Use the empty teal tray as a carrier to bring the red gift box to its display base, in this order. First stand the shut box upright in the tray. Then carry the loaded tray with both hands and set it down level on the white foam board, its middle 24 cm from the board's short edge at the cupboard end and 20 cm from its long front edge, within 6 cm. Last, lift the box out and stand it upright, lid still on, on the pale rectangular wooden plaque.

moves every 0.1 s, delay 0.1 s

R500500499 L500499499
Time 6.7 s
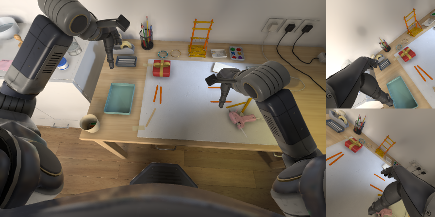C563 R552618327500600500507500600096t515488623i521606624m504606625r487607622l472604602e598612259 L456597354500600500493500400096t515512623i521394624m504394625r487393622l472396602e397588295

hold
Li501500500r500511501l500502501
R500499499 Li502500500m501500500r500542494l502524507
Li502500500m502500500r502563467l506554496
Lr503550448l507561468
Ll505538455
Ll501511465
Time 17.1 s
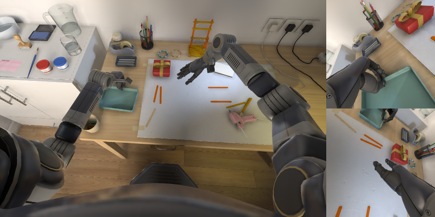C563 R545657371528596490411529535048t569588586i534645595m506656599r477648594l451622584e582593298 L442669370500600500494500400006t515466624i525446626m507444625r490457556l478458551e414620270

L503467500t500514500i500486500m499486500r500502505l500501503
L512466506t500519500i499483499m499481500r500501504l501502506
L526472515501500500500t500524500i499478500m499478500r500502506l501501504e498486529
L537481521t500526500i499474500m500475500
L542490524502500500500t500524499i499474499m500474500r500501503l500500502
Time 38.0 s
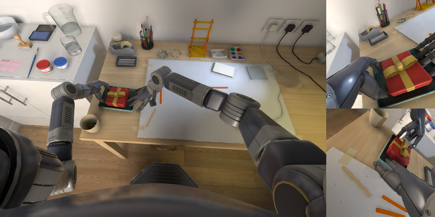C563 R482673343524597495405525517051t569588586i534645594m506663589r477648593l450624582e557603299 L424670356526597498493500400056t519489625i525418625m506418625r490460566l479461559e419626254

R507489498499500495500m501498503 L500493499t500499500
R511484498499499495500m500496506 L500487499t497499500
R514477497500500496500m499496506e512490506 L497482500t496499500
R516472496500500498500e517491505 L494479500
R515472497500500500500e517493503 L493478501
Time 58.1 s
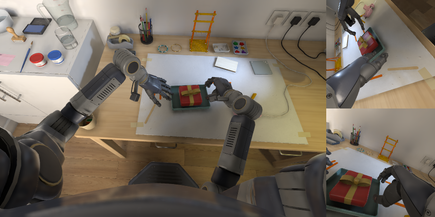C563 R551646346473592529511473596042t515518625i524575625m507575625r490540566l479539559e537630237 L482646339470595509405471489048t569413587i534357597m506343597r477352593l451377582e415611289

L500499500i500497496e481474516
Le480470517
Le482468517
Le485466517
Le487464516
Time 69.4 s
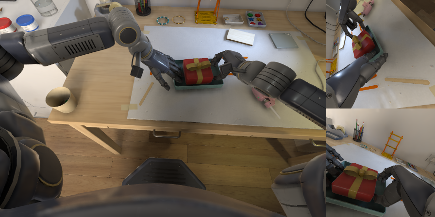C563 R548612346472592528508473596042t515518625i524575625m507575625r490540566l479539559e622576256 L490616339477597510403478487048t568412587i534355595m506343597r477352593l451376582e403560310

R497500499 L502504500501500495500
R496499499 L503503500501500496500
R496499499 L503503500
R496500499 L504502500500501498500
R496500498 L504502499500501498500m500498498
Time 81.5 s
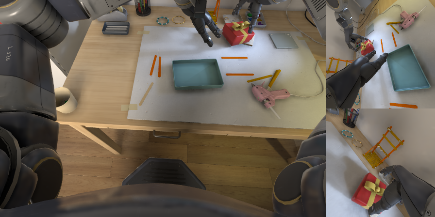C563 R583599401498600507470493595096t515488623i524606624m506606625r490540566l479539559e601556296 L521587358479598506408483464048t568412587i534355595m505343597r477352593l451376582e435545322

R500518500e497508502 L499499499
R499515499e498507501
R499513499e498507500
R499512499e498506500
R499508499
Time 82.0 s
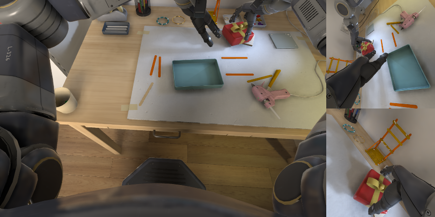C563 R583608401498600507469493595096t515488623i524606624m506606625r490540566l479539559e601560297 L521587358479598506408483464048t568412587i534355595m505343597r477352593l451376582e435545322

R499502499
hold
Rt500505502i500496502m500495500
hold
Rt500505502
R500499499500503500500t500506502i499496501
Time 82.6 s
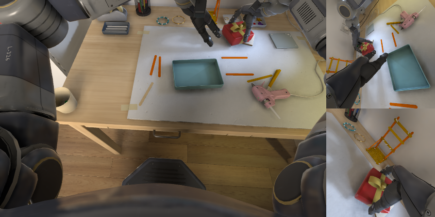C563 R583609401498600507469493595096t515488623i524605625m506603625r490540566l479539559e601560297 L521587358479598506408483464048t568412587i534355595m505343597r477352593l451376582e435545322

R501500499500506500500t500507502i499495501m500497500
R502500500501509500500t501515504i499491503m500492501r500500497l500500498
R503500500501511500500t501523504i499488503m500488500
R504500500500513500500t501521504m500489501r500500497l501500497
R505501500500515500500i500488502m500488500r500500497
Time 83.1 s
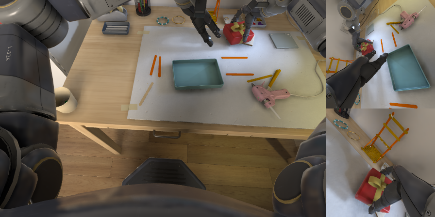C563 R584608402499600507483493598096t515491624i524603625m506602625r490540563l479539558e602558295 L521587358479598506408483464048t568412587i534355595m505343597r477352593l451376582e435545322

R505501501500516500500t501514503i500490502m499491500r500500497l501501498
R505500501500516500500t501511502i500492502m499492500r500500497l500500498
R504501501500516500500t500508502i499494502m499494500r500500497l500500498e495489503
R504501500500516500500t500506502i499495502m500496501l500500498
R505500500500515499500t501505501i499496501m500497500r500501498l500501498
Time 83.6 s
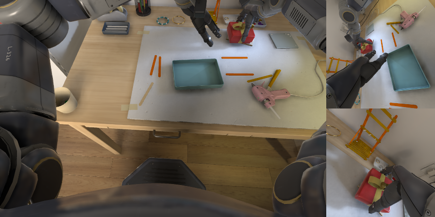C563 R587609403501600507513493599096t514489623i524603625m506601625r490540559l479539554e601552296 L521587358479598506408483464048t568412587i534355595m505343597r477352593l451376582e435545322

R504501500500515499500t501505502i500496501r499502500l500501499
R504501500500513500500t502513503i500494501m499495500l500501501
R503502500500511500500t502521506i500493502m499493501l500501500
R502505500499508500500r500501499l500501499
R501507499499505500500t502518505i499494501m500494500r500501498
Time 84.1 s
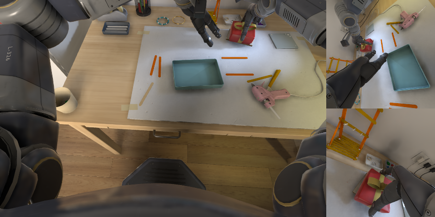C563 R590608404503600507536492593096t514487622i525602626m506601625r490542559l478541553e598550299 L521587358479598506408483464048t568412587i534355595m505343597r477352593l451376582e435545322

R501507499t503516504r500501498l500500498
Rr500501498
Rt503516504i498493502m499493501
Rt503513504i499495501m499496501l500501500
Rt503509503i499498501m499498501
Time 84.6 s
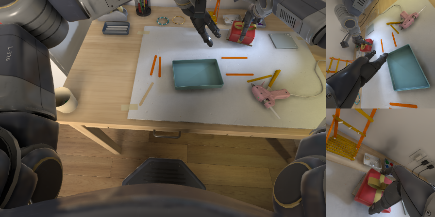C563 R590609404503600508538492592096t514488623i524602626m506600625r490543556l478541551e598550299 L521587358479598506408483464048t568412587i534355595m505343597r477352593l451376582e435545322

R500506498t503513504i499497501r500499501l501500501e499509501
Rt503520505i499493501m499493500e501520500
Rt503526505i499489502m500489500r500500501e500526501 Le501499500
Rt503525504i499488502m500488500r500501500e498527501
Rt502521504i499490502r500501499l500500499e497525501
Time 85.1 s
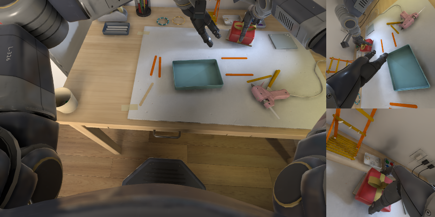C563 R590609404503600507538492592096t515490624i524602625m506601625r490543557l478541552e599559299 L521587358479598506408483464048t568412587i534355595m505343597r477352593l451376582e435544322

Rt501514503i499493502m500492501e495525502
Rt501510503i499495502m500494501e494525501
Rt501508502i499496501m500495501e492525501
Rt501507502i499496501m500496500l500500501e490524502
Rt501514504i499494502m500494501r500499501e488523503
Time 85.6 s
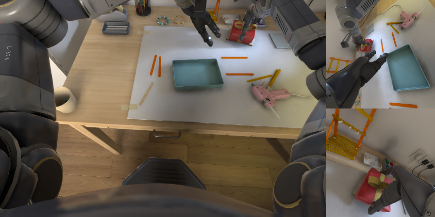C563 R590609404503600507538492592096t515487623i524603625m506602625r490543556l478541551e596571299 L521587358479598506408483464048t568412587i534355595m505343597r477352593l451376582e435544322

R500504498t500509503i500496501m500496500e490519502
R500502498t500501500i500499500m500499500r500500499l500500499e493510503
R500501499t500498499i500501500m500501500r500501499
R500500498t500497499i500502499m500503500
Rt500497499i500503499m500504500
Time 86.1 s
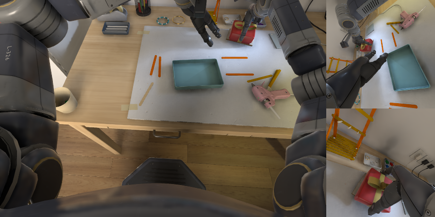C563 R590609404503600507538493592096t515486622i524604625m506603625r490543556l478541551e593575299 L521587358479598506408483464048t568412587i534355595m505343597r477352593l451376582e435544321

R499498498
R499495499i500503499
R499487499
R499480499t500502501i499500500r500499502l500500503
R499473499t500503501i500499500r500498506l501499503
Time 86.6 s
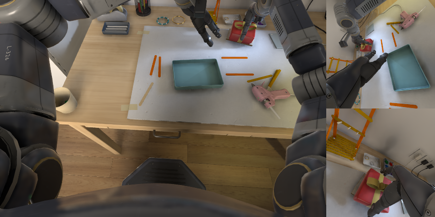C563 R590606403503600507538493592096t515484622i524607624m506606625r490543556l478541551e594573300 L521587358479598506408483464048t568412587i534355595m505343597r477352593l451376582e435544321

R499466497t500503501r500499504l501498506
R500459493500499500500l501499503
R502459484500498500500r500498504l501498503
R506470466500495500500t500501500l501499503e524497482
R509482453500493500500r500499504e533507470
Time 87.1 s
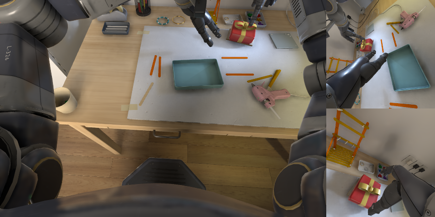C563 R591587398502600507536493593096t515487623i524606624m506606625r490540563l479539557e599567297 L521587358479598506408483464048t568412587i534355595m505343597r477352593l451376582e435544321

R510490451500493500500
R508493457499493500500l500501501
R506496467499494500500
R503498478
R501499490
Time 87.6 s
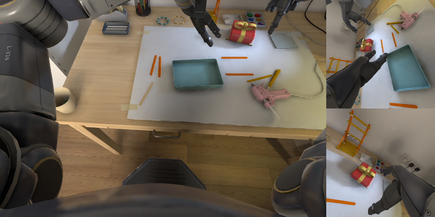C563 R595582377502600507525492597096t515488623i524606624m506606625r490540566l479539559e610573283 L521587358479598506408483464048t568412587i534355595m505343597r477352593l451376582e435544322

R499499497
hold
R499499499500499500500
hold
hold
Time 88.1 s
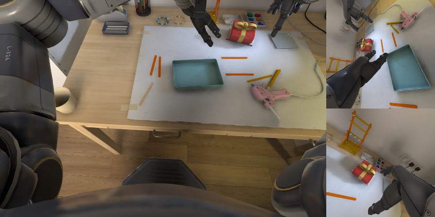C563 R595582375502600507524493597096t515488623i524606624m506606625r490540566l479539559e611573283 L521587358479598506408483464048t568412587i534355595m505343597r477352593l451376582e435544322

hold
hold
hold
hold
hold
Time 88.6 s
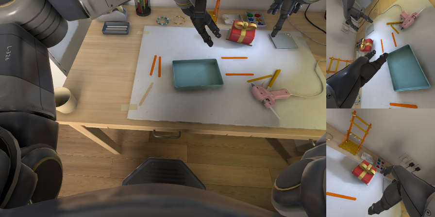C563 R595582375502600507524493597096t515488623i524606624m506606625r490540566l479539559e611573283 L521587358479598506408483464048t568412587i534355595m505343597r477352593l451376582e435544322

hold
hold
